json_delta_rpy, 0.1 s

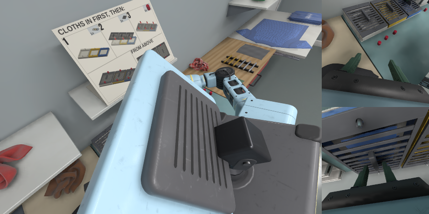R 616 -349 69, 57 -8 -82, 12 99 -1, 39. L 425 213 154, 40 -53 -75, -79 -61 1, 79. Base. Camera 130 160 821, 44 -48 -76, -80 -59 -9

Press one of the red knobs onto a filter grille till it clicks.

{"right": {"position": {"x": -3.6, "y": -1.4, "z": 5.6}, "rotation": {"roll": 0.0, "pitch": 0.0, "yaw": -0.4}}}
